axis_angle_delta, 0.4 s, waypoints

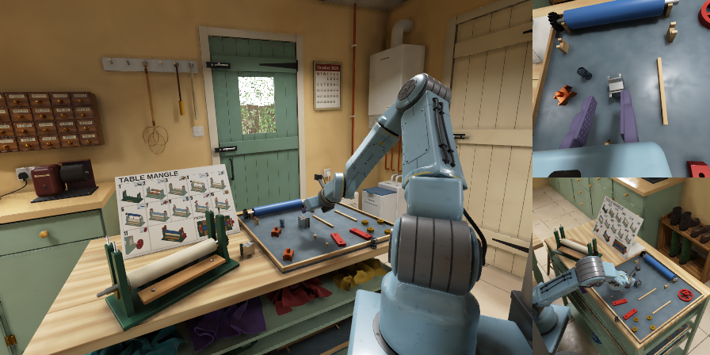R 376 -451 956, 65 -44 -62, -56 -83 0, 36. Base. Camera 144 460 1291, 41 -89 -21, -91 -41 -6

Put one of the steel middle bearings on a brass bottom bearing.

position: 1.8 -1.3 -5.0; rotation: 0.28 0.79 0.55 0.1
base: 0.0 0.0 0.0
